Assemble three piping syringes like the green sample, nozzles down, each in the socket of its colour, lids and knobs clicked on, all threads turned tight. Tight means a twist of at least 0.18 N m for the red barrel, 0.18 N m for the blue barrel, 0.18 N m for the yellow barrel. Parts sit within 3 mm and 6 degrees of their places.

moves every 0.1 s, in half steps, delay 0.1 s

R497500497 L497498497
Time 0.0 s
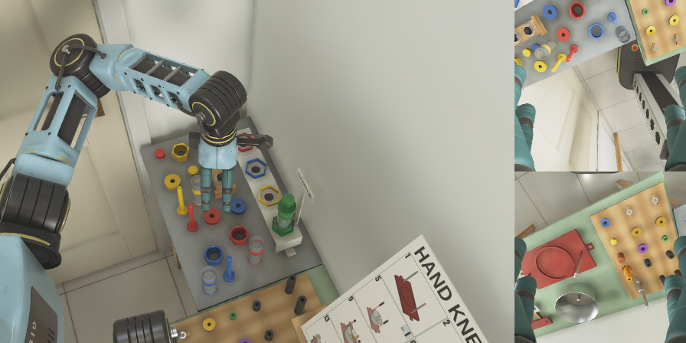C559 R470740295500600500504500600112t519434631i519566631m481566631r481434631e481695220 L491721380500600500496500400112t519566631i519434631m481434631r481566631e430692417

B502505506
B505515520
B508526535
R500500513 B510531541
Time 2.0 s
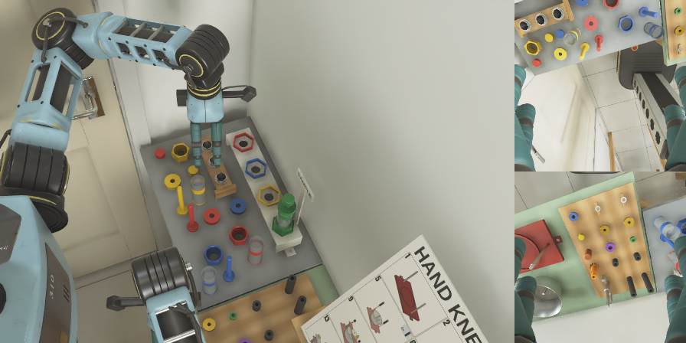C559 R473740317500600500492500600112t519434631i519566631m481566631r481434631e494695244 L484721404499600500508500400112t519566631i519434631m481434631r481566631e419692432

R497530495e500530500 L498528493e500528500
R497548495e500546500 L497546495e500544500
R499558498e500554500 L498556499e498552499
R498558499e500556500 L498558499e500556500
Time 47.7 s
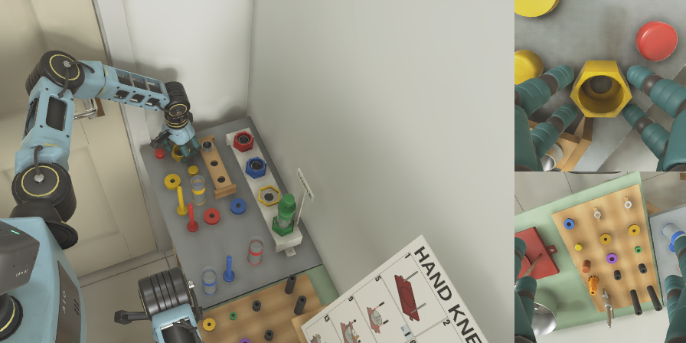C559 R473758317500600500492500600112t519434631i519566631m481566631r481434631e494712243 L462822459500600500426500567041t519528631i519472631m481472631r481528631e407720432

hold
Lt500495500i500505500m500505500r500495500
hold
Lm500505500r500495500
Lt500495500i500505500m500505500r500495500
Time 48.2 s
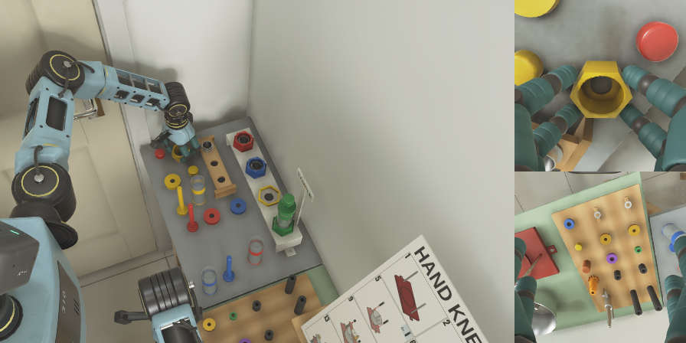C559 R473758317500600500492500600112t519434631i519566631m481566631r481434631e494712243 L462822459500600500426500567033t519524631i519475631m481476631r481524631e407720432

Li500505500m500505500r500495500
Lt499500500i500500501m500502500r500498500
Lt500494498i500510497m500511497r500489497
L499496498t500486495i500522492m500521492r500478491
L499488498t500484494i500525489m500525489r500475489
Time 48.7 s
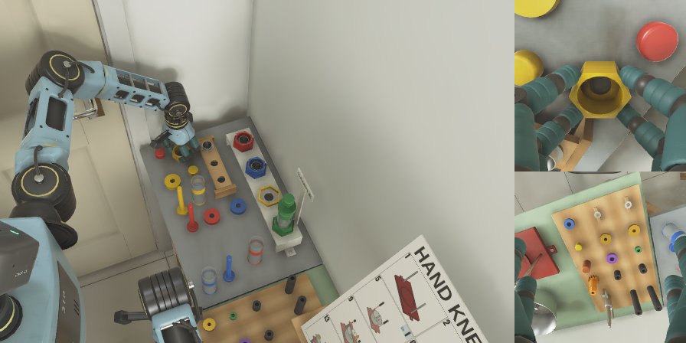C559 R473758317500600500492500600112t519434631i519566631m481566631r481434631e494712243 L462822459500600500426500567028t519522631i519478631m481479631r481521631e407720432

L499472498t500488496i500520492m500520492r500480492
L504450495
L514430488
L540424472499498502500t499487495i500522491m500522491r500478491
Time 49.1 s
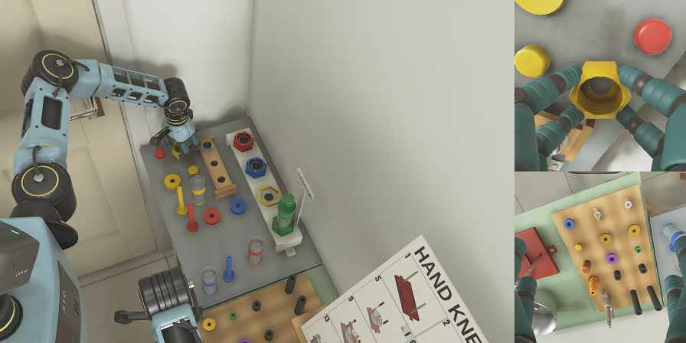C559 R473758317500600500492500600112t519434631i519566631m481566631r481434631e494712243 L462817459501600500426500567026t519521630i519479631m481480631r481520631e404720432

L564426454t499485494i500525489m500525489r500475489
L584440442499496502500t500483493i500527487m500528487r500472487
L597454435t500483494
L602466432500496500500i500527488
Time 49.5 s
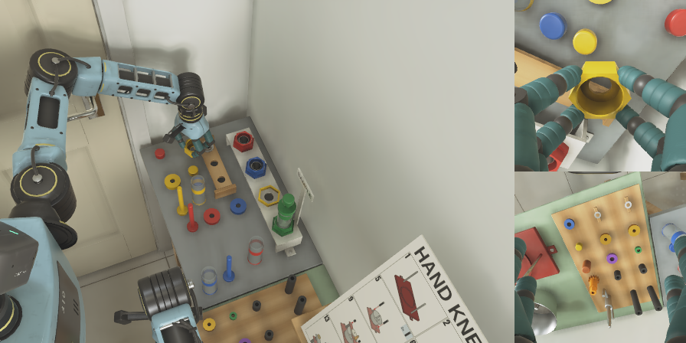C559 R473758317500600500492500600112t519434631i519566631m481566631r481434631e494712243 L474805452500600500425500566025t519520630i519479630m481480631r481520631e405719432

L602476431
L603484429500496500500
L603490429501496498500
L604494427501496498500
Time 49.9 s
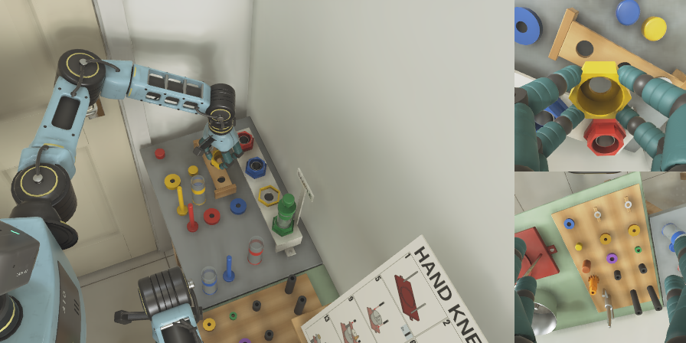C559 R473758317500600500492500600112t519434631i519566631m481566631r481434631e494712244 L492801440499600500423499564025t519520630i519479630m481480631r481520631e419719433

L603498429501496498500
L600500432501496498500e602500472
L595504435
L581510445501498498500
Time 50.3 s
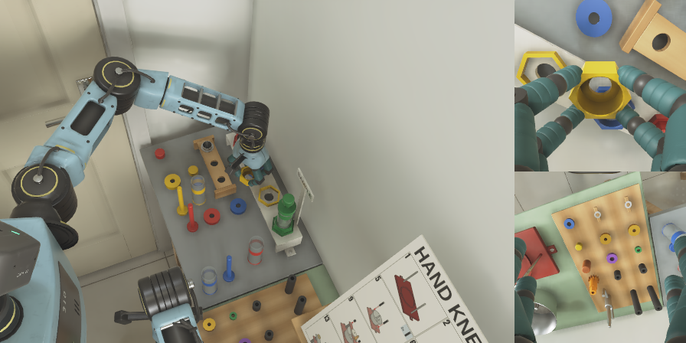C559 R473758317500600500492500600112t519434631i519566631m481566631r481434631e494712244 L511802428499600500422499562025t519520630i519479630m481480631r481520631e436720430

L564520454
L540528470
L520528483
L504518493
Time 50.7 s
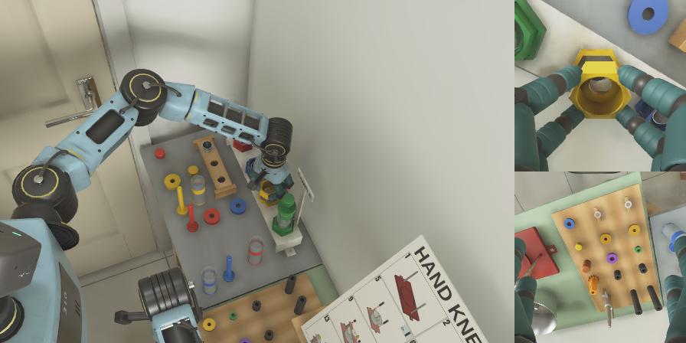C559 R473758317500600500492500600112t519434631i519566631m481566631r481434631e494712244 L522805421499600500421499561025t519520630i519479630m481480631r481520631e450722424

L499508498
hold
hold
hold
L499500498
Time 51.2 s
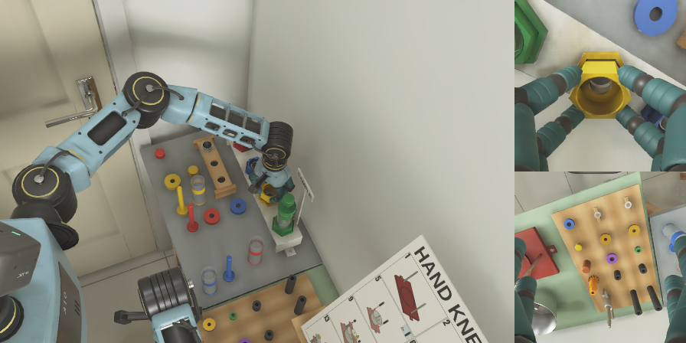C559 R473758317500600500492500600112t519434631i519566631m481566631r481434631e494712244 L522807421500600500421500562025t519520630i519479630m481480631r481520631e451723423

L498502499500502500500
L496506499
L497510497
L497512497
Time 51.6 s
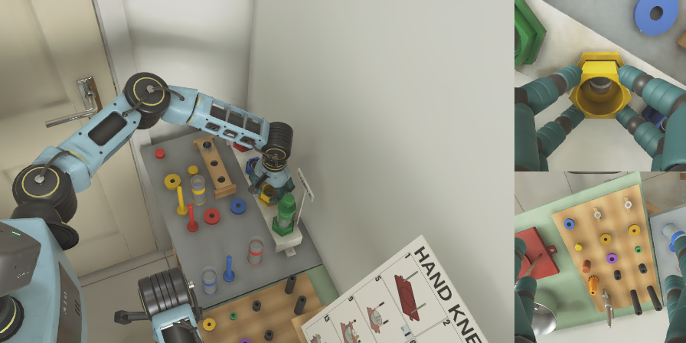C559 R473758317500600500492500600112t519434631i519566631m481566631r481434631e494712244 L522808421500600500422500562025t519520630i519479630m481480631r481520631e451723423

L499512498
L499508498
hold
hold
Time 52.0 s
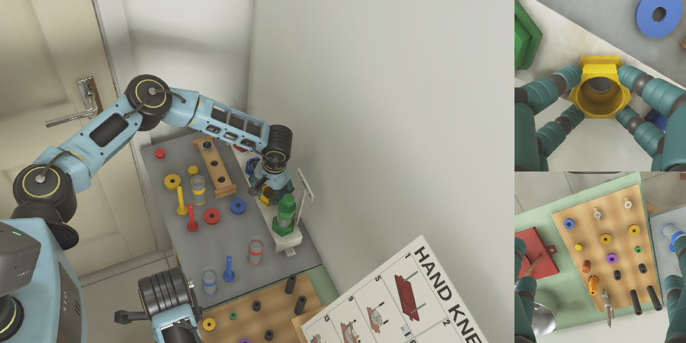C559 R473758317500600500492500600112t519434631i519566631m481566631r481434631e494712244 L522811421499600500422499562025t519520630i519479630m481480631r481520631e452724422

hold
Lt499488496i500521491m500521491r500479491
L499498498501502498500t500496499i500507498m500507498r500492498
Lt500501500i500499500m500499500r500501500
L499498498500500500500t500503500i500497500m500497500r500503500
Lt500504500i500495500m500495500r500504500
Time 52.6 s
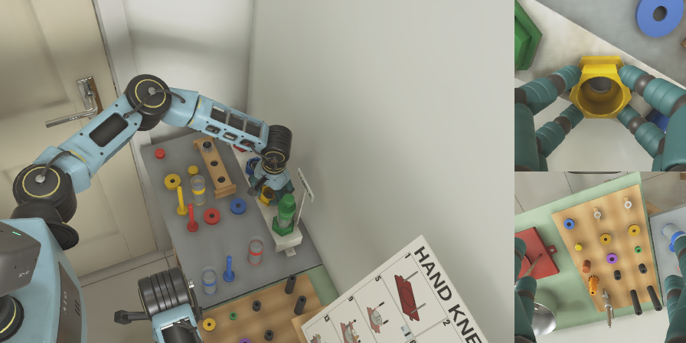C559 R473758317500600500492500600112t519434631i519566631m481566631r481434631e494712244 L522811421500600500422500563029t519522630i519477631m481478631r481522631e452724422

L496494499500500500500t500508500i500493500m500492500r500508500
L496482499r500508500
L493468502t499504501r500505500
L481450515500502500500
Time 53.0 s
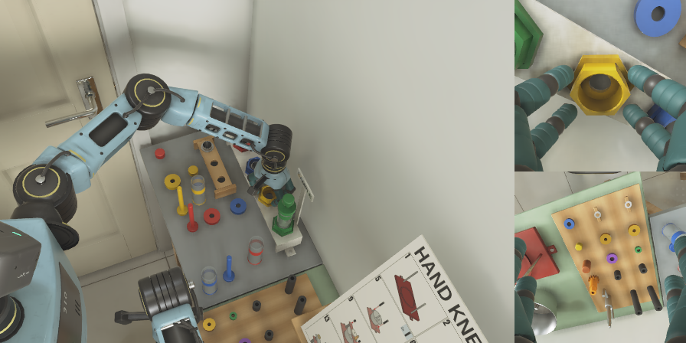C559 R473758317500600500492500600112t519434631i519566631m481566631r481434631e494712244 L522809421500600500422500563042t519530630i519471631m481471631r481529631e451724423

L461442532500506500500
L438454554500514500500
L420474572500520500500
L410492584499526502500
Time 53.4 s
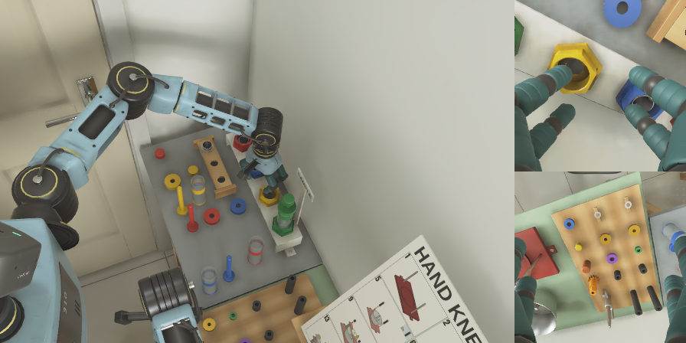C559 R473758317500600500492500600112t519434631i519566631m481566631r481434631e494712244 L515801428501600501426500567044t518530631i519470631m481470631r481530631e443720427

L405504586499530502500
L405510586499532502500
L406514584500532500500
L409518581500530500500
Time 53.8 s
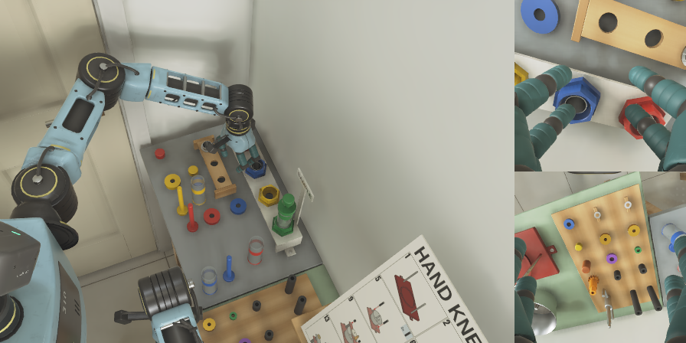C559 R473758317500600500492500600112t519434631i519566631m481566631r481434631e494712244 L499802443501600500439501579044t518530631i519470631m481470631r481530631e428720432

L414522578502526501500
L425528567502520501500
L440530555502514501500
L457530537
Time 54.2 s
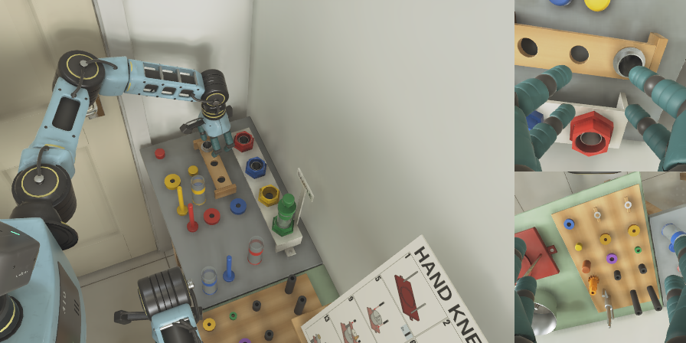C559 R473758317500600500492500600112t519434631i519566631m481566631r481434631e494712244 L484806456501600500451501587044t518530631i519470631m481470631r481530631e418720433

L472526523502504501500
L487516509
hold
hold
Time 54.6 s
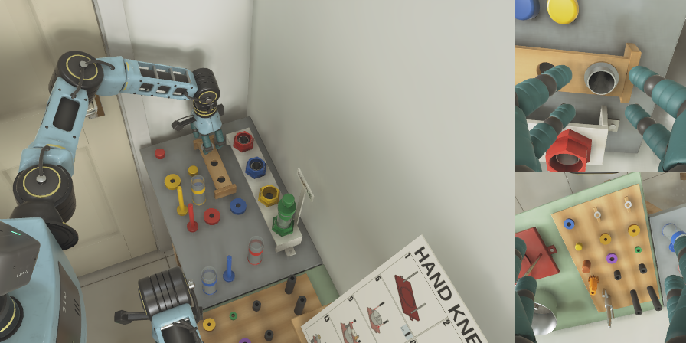C559 R473758317500600500492500600112t519434631i519566631m481566631r481434631e494712243 L480811460500600500454500589044t518530631i519470631m481470631r481530631e417721433

hold
L498512499t500495500i500504500m500505500r500495500
L498524499
L496528499500502500500t500495500i500504500r500495500
L498524499t500495500i500504500m500505500r500495500
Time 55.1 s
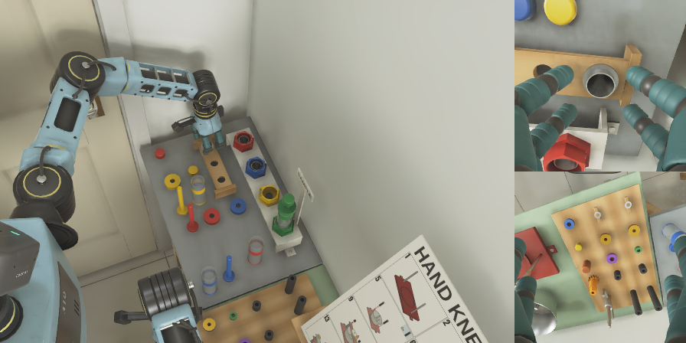C559 R473758317500600500492500600112t519434631i519566631m481566631r481434631e494712244 L480813461500600500454500589038t518527631i519472631m481473631r481527631e418721433

L499514498t500495500i500504500m500505500r500495500
L499508498t500495500i500504500m500505500r500495500
Lt500495500i500504500m500505500r500495500
Lt500495500i500504500m500505500r500495500
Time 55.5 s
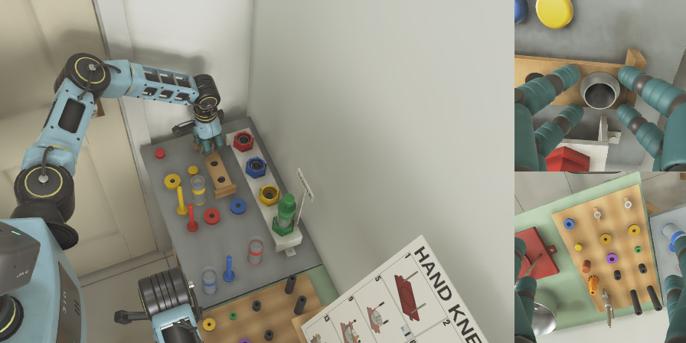C559 R473758317500600500492500600112t519434631i519566631m481566631r481434631e494712244 L480816461500600500455500589028t518521631i519477631m481478631r481522631e420722433

Lt500495500i500504500m500505500r500495500
Lt500495500i500504500m500505500r500495500
Lt500495500i500504500m500505500r500495500
Lt500494500i500504500m500505500r500495500
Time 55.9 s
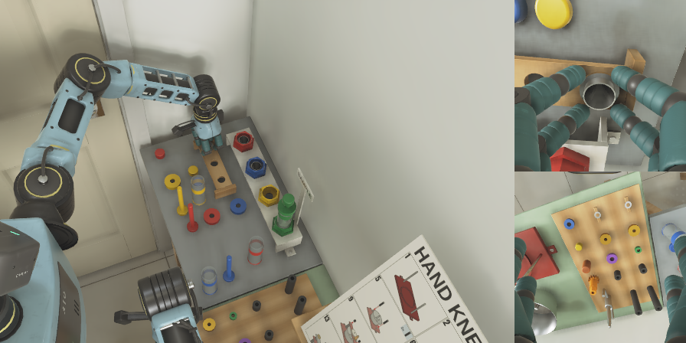C559 R473758317500600500492500600112t519434631i519566631m481566631r481434631e494712244 L480816461500600500455500589018t518516631i519481631m481484631r481516631e420722433

Lt500494500i500504500m500505500r500495500
Lt500494500i500504500m500505500r500495500
Lt500494500i500504501m500505500r500495500
Lt500495500i500498501m500499500r500495500
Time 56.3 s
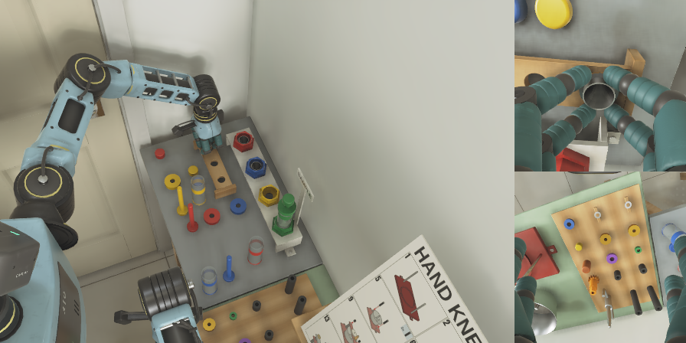C559 R473758317500600500492500600112t519434631i519566631m481566631r481434631e494712244 L480816461500600500455500589007t518509631i519486631m481489631r481511631e420722433

Lt500498499i500499500m500501500
Lt500495497i500505498m500507497r500496498
Lt500493496i500511496m500513495r500492495
L499498498t500491496i500513495m500515494r500489494
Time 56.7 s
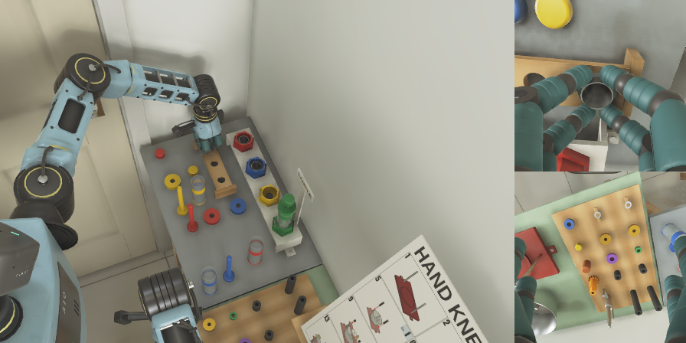C559 R473758317500600500492500600112t519434631i519566631m481566631r481434631e494712244 L480816461500600500455500589004t519507631i519487631m481489632r481507631e420722433

L497486497m500515494
L497470497
L499442498
L499418496
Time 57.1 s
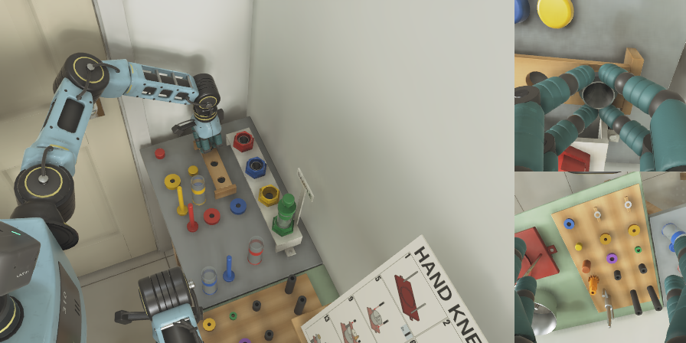C559 R473758317500600500492500600112t519434631i519566631m481566631r481434631e494712244 L480815461500600500455500589002t520506631i519488631m481491631r481507631e418721433

L507396490
L517386478
L539392460
L560408441499502502500
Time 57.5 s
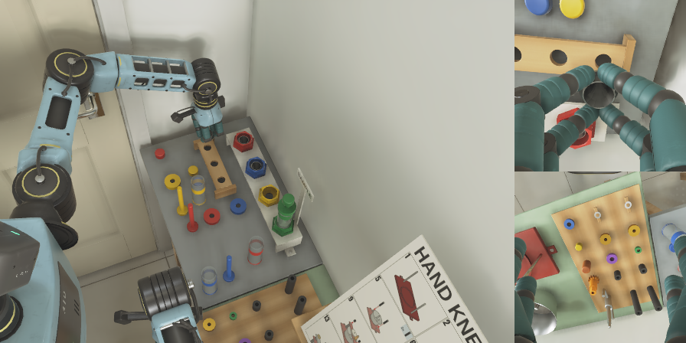C559 R473758317500600500492500600112t519434631i519566631m481566631r481434631e494712243 L481798459501600500455500589001t521505631i519488631m481492631r481507631e412719433

L575428424499504502500
L584446415499506502500
L588462409500506500500e576492496
Re498496501 L590474408498508499500e584488490
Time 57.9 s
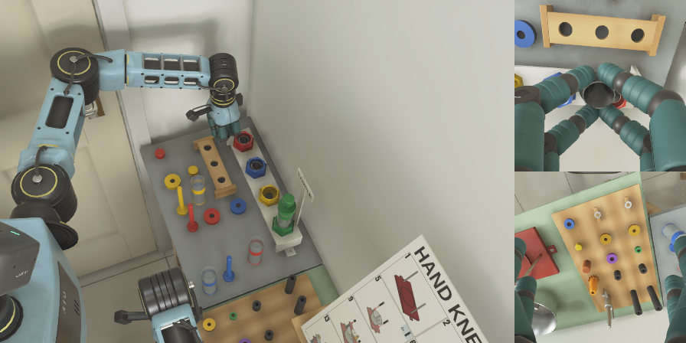C559 R473758317500600500492500600112t519434631i519566631m481566631r481434631e494712244 L493785448500600500456500590001t521505631i519488631m481492631r481507631e419718433

L593484407
L592494409500506500500
L587512413500506500500
L578534421
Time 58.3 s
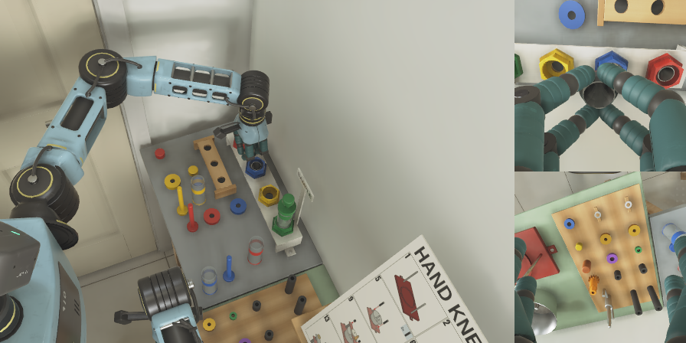C559 R473758317500600500492500600112t519434631i519566631m481566631r481434631e494712244 L510782432500600500460500592001t521505631i519488631m481492631r481507631e434717430

L555568441
L532592464501502498500
L512600483
L502590494
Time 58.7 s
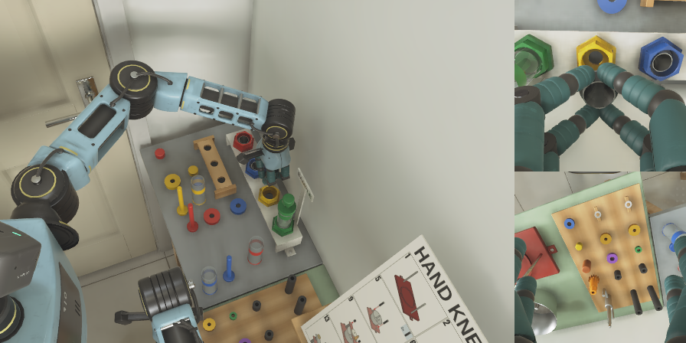C559 R473758317500600500492500600112t519434631i519566631m481566631r481434631e494712244 L521792421499600500461500592001t521505631i519488631m481492631r481507631e447719425

L497570497
L496548499
L496526499
hold
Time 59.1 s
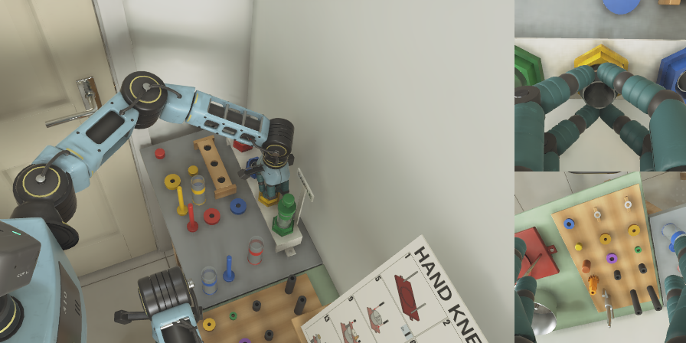C559 R473758317500600500492500600112t519434631i519566631m481566631r481434631e494712244 L522805421499600500462500593001t521505631i519488631m481492631r481507631e450724423

L498502499
hold
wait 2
L498498499
hold
